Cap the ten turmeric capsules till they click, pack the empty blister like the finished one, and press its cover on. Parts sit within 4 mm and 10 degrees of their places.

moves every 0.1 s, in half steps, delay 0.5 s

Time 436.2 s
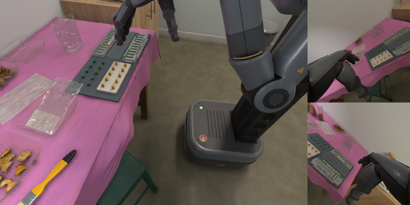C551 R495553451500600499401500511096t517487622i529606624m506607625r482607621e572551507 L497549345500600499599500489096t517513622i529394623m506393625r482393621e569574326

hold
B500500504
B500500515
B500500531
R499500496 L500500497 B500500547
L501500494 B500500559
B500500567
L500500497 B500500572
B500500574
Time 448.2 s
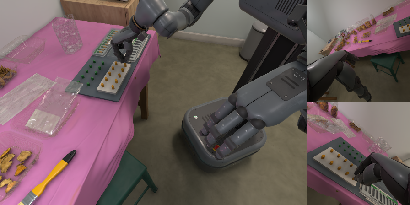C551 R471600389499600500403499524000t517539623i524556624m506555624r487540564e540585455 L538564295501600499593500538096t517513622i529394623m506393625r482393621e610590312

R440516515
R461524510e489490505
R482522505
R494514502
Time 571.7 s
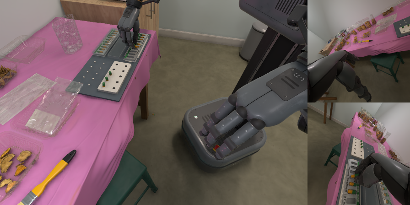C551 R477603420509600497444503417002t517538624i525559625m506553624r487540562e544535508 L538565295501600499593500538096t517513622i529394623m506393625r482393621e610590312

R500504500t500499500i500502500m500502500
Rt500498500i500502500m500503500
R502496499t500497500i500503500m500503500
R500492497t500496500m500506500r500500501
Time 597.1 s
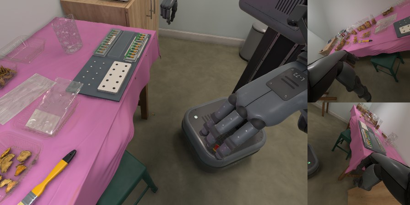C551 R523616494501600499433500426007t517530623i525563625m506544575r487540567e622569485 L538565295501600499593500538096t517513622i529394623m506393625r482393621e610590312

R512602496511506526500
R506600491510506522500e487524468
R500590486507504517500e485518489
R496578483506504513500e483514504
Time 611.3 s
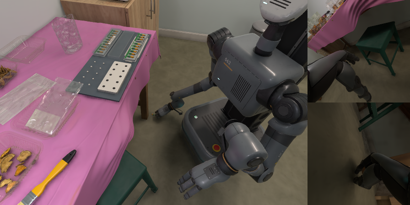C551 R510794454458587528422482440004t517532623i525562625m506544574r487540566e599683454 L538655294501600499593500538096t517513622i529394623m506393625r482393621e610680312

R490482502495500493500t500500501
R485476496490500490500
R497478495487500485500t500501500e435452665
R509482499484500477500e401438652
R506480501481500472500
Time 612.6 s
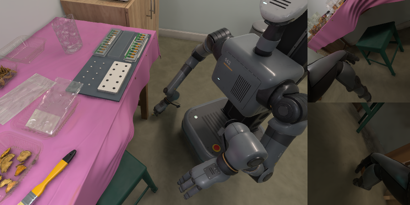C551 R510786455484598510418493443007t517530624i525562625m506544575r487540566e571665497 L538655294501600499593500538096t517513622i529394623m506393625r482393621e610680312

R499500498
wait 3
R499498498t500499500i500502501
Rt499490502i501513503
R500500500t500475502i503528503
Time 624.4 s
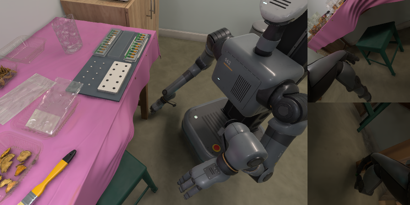C551 R501791461469594515426486434000t517535607i525555609m506544568r487541560e583676483 L538655294501600499593500538096t517513622i529394623m506393625r482393621e610680312

R539470531501500502500
R549464546502500503500
R556460556501500504500e594482495
R556460563501500504500e593482486
R554458567502500503500e581480487
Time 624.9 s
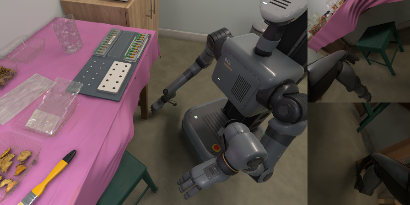C551 R503789463469594515426486434000t517535607i525555609m506544568r487541560e585672488 L538655294501600499593500538096t517513622i529394623m506393625r482393621e610680312

R549456566502500503500e569474491
R545452564e558470496
R537452557501502504500e548468503
R528454547e538470505
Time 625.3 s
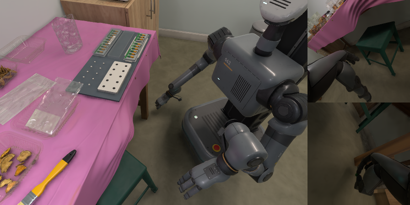C551 R514781474467593516426485434000t517535607i525555609m506544568r487541560e602667490 L538655294501600499593500538096t517513622i529394623m506393625r482393621e610680312

R519462533501500502500
R512472524
R504486512
hold
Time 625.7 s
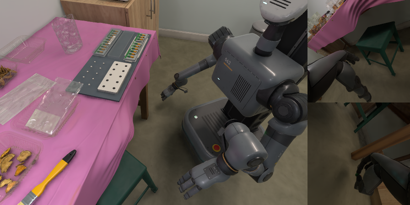C551 R525771488465592517427484434000t517535607i525555609m506544568r487541560e615661489 L538654294501600499593500538096t517513622i529394623m506393625r482393621e610680312

R500500500i500496497m500500499
hold
hold
R500496500 L500496500
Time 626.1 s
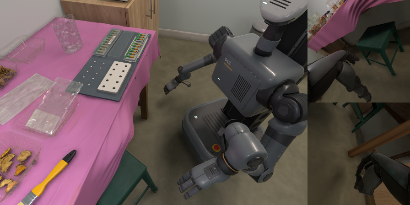C551 R528763494464591518427484434000t517535607i525555609m506544568r487541560e620657490 L538655294501600499593500538096t517513622i529394623m506393625r482393621e610680312

R500490500e500490500 L500490500e500490500
R500482500e499482498 L500482500e503480500
R500476500e499476498 L500476500e503474500
R500470500e499470498 L500470500e501470502
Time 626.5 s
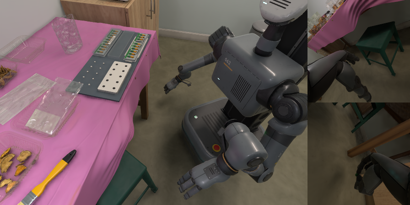C551 R528763494464591518427484434000t517535607i525554609m506544567r487541560e620657490 L538655294501600499593500538096t517513622i529394623m506393625r482393621e610680312

R500462500e499464498 L500462500e500462500
R500456500e500458500 L500456500e499458498
R500452500e502452503 L500450500e493456497
R500448500e502450506 L500448500e496452488
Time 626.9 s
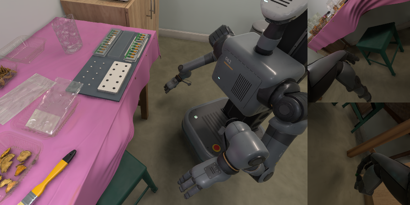C551 R528760494464591518427484434000t517535607i525554609m506544567r487541560e620653490 L538652295501600499593500538096t517513622i529394623m506393625r482393621e610676312

R500454500e502454503 L500454500e500456493
R500460500e500460500 L502460499e501460502
R499458498e500460500 L500458500e502458499
R500458500e500458500 L500458500e502456496
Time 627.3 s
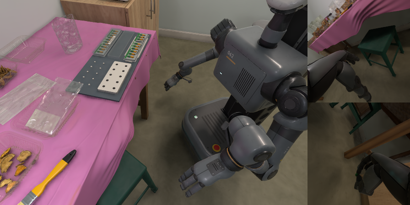C551 R528752494464591518426484434000t517535607i525554609m506544567r487541560e620644491 L538643295501600499593500538096t517513622i529394623m506393625r482393621e609667311

R500460500e499460498 L500462500e501460504
R500460500e499460498 L500460500e501460504
R500458500e500458500 L500458500e502458499
R500458500e500458500 L500458500e500458500
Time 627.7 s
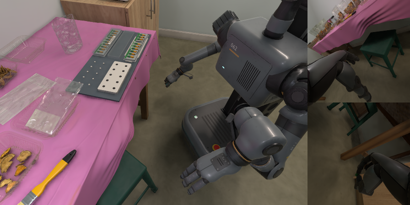C551 R528742494464591518426484434000t517535607i525554609m506544567r487541560e620634491 L538633294501600499593500538096t517513622i529394623m506393625r482393621e609658310

R500458500e500458500 L500458500e500458497
R500460500e502460499 L500458500e502458499
R500456500e503456500 L500456500e502456496
R500458500e500458500 L500458500e502458499
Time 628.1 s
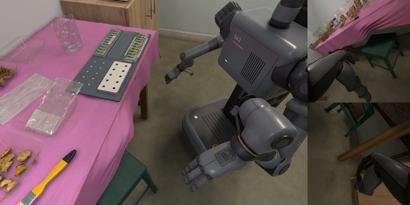C551 R528733494464591518426484434000t517535607i525554609m506544567r487541560e620625491 L538624294501600499593500538096t517513622i529394623m506393625r482393621e609648310

R500460500e500460500 L500460500e500460503
R500460500e499460498 L500460500e499462506
R500456500e500456500 L500458500e502458499
R500458500e500458500 L500458500e500458500
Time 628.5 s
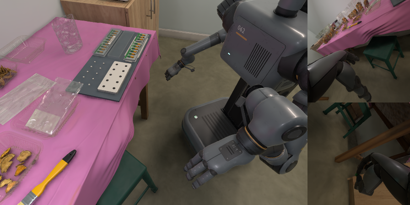C551 R528723494464591518426484434000t517535607i525554609m506544567r487541560e620616491 L538614294501600499593500538096t517513622i529394623m506393625r482393621e609639310

R500458500e500458500 L500458500e500458497
R500458500e500458500 L500458500e500458500
R500458500e500458500 L500458500e502458499
R500460500e500460497 L500460500e500460503
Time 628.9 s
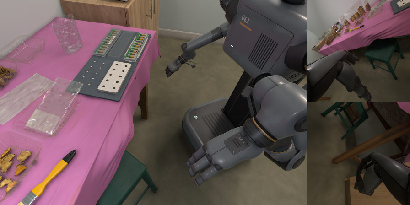C551 R528714494464591518426484434000t517535607i525554609m506544567r487541560e620607491 L538605294501600499593500538096t517513622i529394623m506393625r482393621e609630310

R500460500e502460499 L500460500e500460503
R500458500e500458500 L500458500e502458499
R500458500e500458500 L500458500e500458500
R500460500e500460500 L500460500e500460503
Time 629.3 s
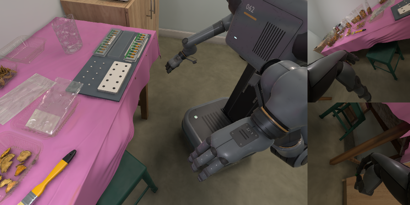C551 R528705494464591518426484434000t517535607i525554609m506544567r487541560e620598491 L538596294501600499593500538096t517513622i529394623m506393625r482393621e609621310

R500460500e500458500 L500460500e502460499
R500458500e500458500 L500458500e500458497
R502458499e500458500 L500458500e500460500
R500458500e500458500 L500458500e500460503
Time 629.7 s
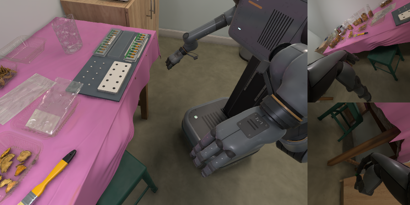C551 R528696494464591518426484434000t517535607i525554609m506544567r487541560e620589491 L538587294501600499593500538096t517513622i529394623m506393625r482393621e609612310

R500460500e500460500 L500458500e500460503
R500460500e499460498 L500460500e501460502
R500462500e500462497 L500462500e500462507
R500468500e497466495 L500468500e505464511
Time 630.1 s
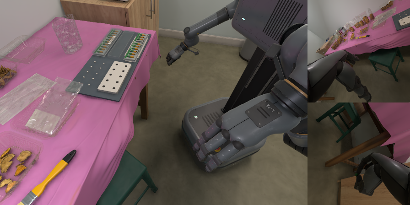C551 R528687494464591518426484434000t517535607i525554609m506544567r487541560e620580491 L538578294501600499593500538096t517513622i529394623m506393625r482393621e609603310

R500476500e497474495 L500476500e509470509
R500482500e499482498 L500484500e507480503
R500488500e500490500 L500490500e500490500
Re501496502
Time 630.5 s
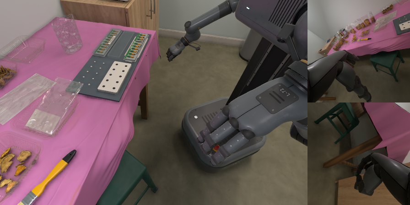C551 R528678494464591518426484434000t517535607i525554609m506544567r487541560e620571491 L538569294501600499593500538096t517513622i529394623m506393625r482393621e609594311

hold
hold
hold
hold
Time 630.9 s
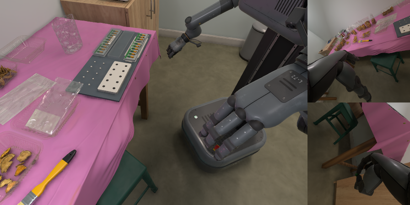C551 R528674494464591518426484434000t517535607i525554609m506544567r487541560e620567490 L538565295501600499593500538096t517513622i529394623m506393625r482393621e610590312

R500488503500494500500
R502474506500488500500
R501460509500480500500
R502448510499474498500e499462533
R498434511498468494500
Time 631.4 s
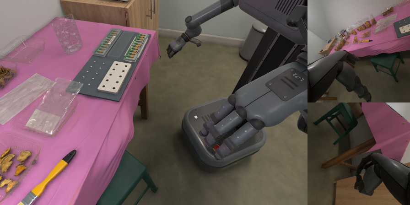C551 R528673494464591518426484434000t517535607i525554609m506544567r487541560e620567490 L538565295501600499593500538096t517513622i529394623m506393625r482393621e610590312

R497430510499464491500
R497440507499468491500
R500454503500478493500
R497460502500480493500
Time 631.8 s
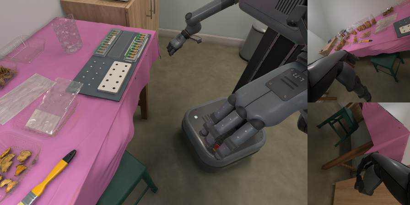C551 R529667496462592514434484426000t517535607i525554609m506544567r487541560e620561494 L538565294501600499593500538096t517513622i529394623m506393625r482393621e610590312

R497464502498480494500
R496464501500482493500
R496464501500482493500e480468524
R496462501501480492500
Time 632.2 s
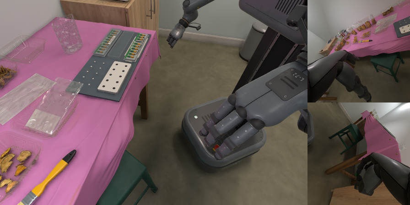C551 R528654497465594505452487413000t517535607i525554609m506544567r487541560e618551503 L538565295501600499593500538096t517513622i529394623m506393625r482393621e610590312

R497464500501480492500
R494464499501482492500e487490509
R496464498501482492500e492500503
R496464498501482492500e494504502
